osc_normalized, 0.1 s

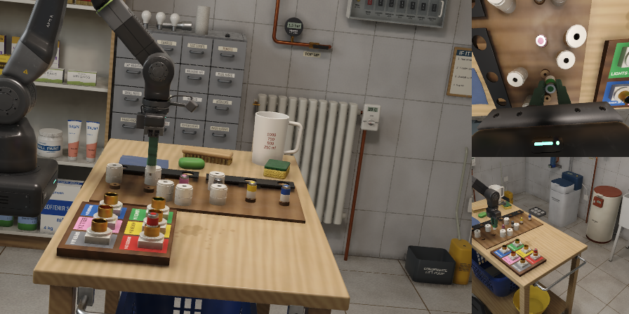R 428 -64 947, 1 0 -100, 1 -100 0, 22. Base. Camera 502 -1957 1447, 7 97 -24, 99 -4 10

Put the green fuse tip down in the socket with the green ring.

[0.019, -0.135, 0.055, 0.000, 0.000, 0.000, 1.00, 0.000, 0.000, 0.000]
